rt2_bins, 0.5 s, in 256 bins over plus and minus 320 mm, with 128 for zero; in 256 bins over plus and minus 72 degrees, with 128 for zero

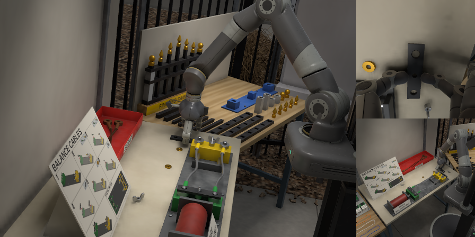R 501 -272 849, -1 -5 -100, -11 -99 5, 24, tips 0 -27 158, 30 115 165, 0 21 160, -30 115 165. Camera 548 1756 1751, 0 -93 -38, -99 -5 13

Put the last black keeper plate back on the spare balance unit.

0 128 128 130 128 128 128 240 128 129 127 128 125 130 128 126 127 128 127 129
